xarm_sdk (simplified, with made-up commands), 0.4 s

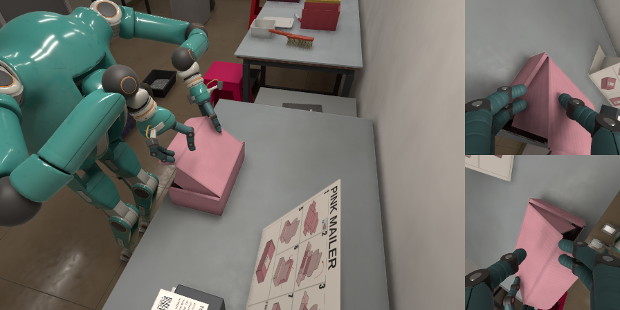R 467 -168 211, 32 19 -93, -85 -38 -37, 44, tips 0 -31 146, 12 30 147, -12 30 147. L 494 38 133, 50 -31 -81, 44 -72 54, 44, tips 0 31 146, 12 -30 147, -12 -30 147. Base. Camera 762 -645 726, -22 68 -70, 96 27 -3
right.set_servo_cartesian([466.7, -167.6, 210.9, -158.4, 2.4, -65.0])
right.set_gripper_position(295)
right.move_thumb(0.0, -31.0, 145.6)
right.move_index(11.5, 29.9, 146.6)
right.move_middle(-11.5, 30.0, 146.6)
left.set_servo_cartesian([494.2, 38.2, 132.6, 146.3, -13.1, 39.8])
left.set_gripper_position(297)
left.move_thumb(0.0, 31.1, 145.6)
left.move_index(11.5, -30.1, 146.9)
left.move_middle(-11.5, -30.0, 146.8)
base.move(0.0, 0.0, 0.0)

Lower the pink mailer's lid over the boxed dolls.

right.set_servo_cartesian([450.8, -74.2, 209.6, -175.3, 11.3, -88.1])
right.set_gripper_position(297)
right.move_thumb(0.0, -31.5, 145.6)
right.move_index(11.5, 30.4, 146.4)
right.move_middle(-11.5, 30.0, 146.5)
left.set_servo_cartesian([494.1, 39.0, 131.7, 146.4, -13.1, 39.8])
left.set_gripper_position(198)
left.move_thumb(0.0, 27.1, 144.6)
left.move_index(11.5, -29.8, 147.1)
left.move_middle(-11.5, -30.3, 147.1)
base.move(0.1, 0.0, 0.0)
